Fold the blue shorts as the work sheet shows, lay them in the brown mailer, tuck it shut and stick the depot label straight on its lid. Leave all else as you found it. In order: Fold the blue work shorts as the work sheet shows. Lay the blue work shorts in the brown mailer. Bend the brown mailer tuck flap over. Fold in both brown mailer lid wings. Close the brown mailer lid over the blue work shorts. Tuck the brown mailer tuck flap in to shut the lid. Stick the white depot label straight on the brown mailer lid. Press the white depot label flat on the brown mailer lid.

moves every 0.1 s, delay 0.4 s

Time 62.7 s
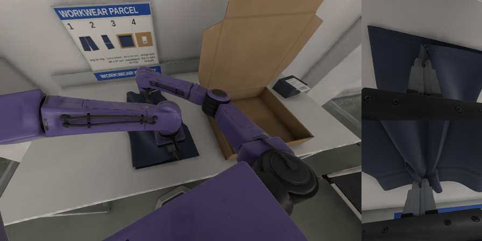C554 R448630399482585550406500466003e533586333 L491623301499600499403499476004e423532268 E474554

Le505504503
hold
hold
hold
R501499501500501500510 L502499499500500499510
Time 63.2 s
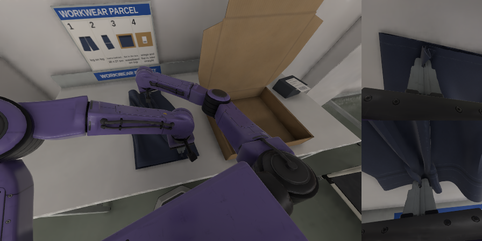C554 R448630399482585550406500466003e533586333 L499632303499600500403499476004e431539274 E474554

R502499501 L504498499
R502499501500502500500 Le495509504
Le488520508
L501499500e482530511
R501500500500501500512 L501499501500500500522e482534511
R507500502501505500500 L506500502e491529510
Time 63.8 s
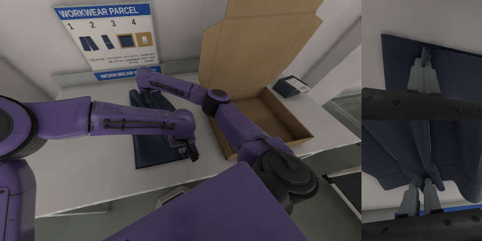C554 R449630399482585550406500466013e533586333 L500632303500600500403500476004e431539274 E474554

R514500503502511501500 L512500503e503520508
R522499505503517501500 L520500504e513516508
R527499506503520501500 L525500505e519512507
R530499507503522500500 L527500506e523511507
R531498507503523500500 L528499506
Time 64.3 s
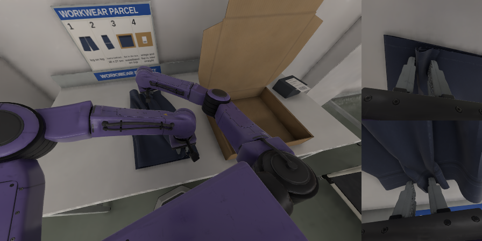C554 R449630400483585550405500468025e533586333 L501631303500600500403500476026e427548277 E474554

R532497507503524500500 L528498506
R532495507504524500500e506500501 L528496506
R530491505503522500500 L525491506
R526485502502519499500 L521484505
R516474496500511500500 L510473504e507490497
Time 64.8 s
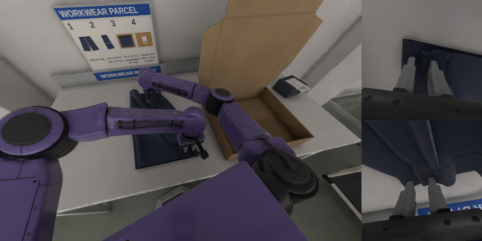C554 R459630402495583556400500492025e536586334 L509632305500600500403500476026e433553280 E474554

R505464489498502500500 L498463502e495484495
R494456479495493500500 L483455500e480479492
R487454472493487500500 L472453499e471477490
R487464475494488500500 L474463498
R491478483
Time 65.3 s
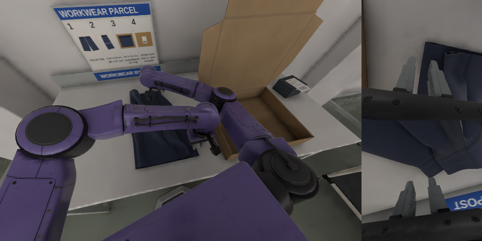C554 R469625403511581558402500520025e539583334 L518626307500600500403500476026e441551280 E474554

R496490492498496500500 L492490499
R499497498
hold
hold
hold
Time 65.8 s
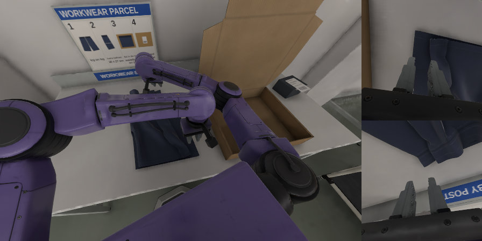C554 R466612396504584554400500508025e541579336 L511613307500600500403501476026e434545278 E474554

hold
R491500487495496497540 L483499499501500497540
R481499475490493494540e479497496 L466498499501501494540e456503492
R471498463486490492540e469495493 L450496498502501492540e436506486
R466497458485489491535e463493491 L442496496502502490530e430510481
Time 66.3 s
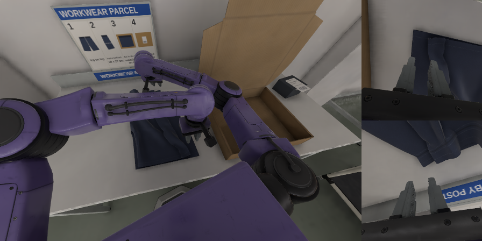C554 R466611395504585553400500507025e541579335 L510612307500600500403500476026e433544277 E474554

R465497457484488490500e461491489 L441496496502502490500e429512475
R467497457484488490500e459490486 L442496496502502491500e432516471
R468497456484488490500e458490483 L442496497502502491500
R469497458485489491500e458490482 L444496497502501491500
R477497468489492493500 L457497497
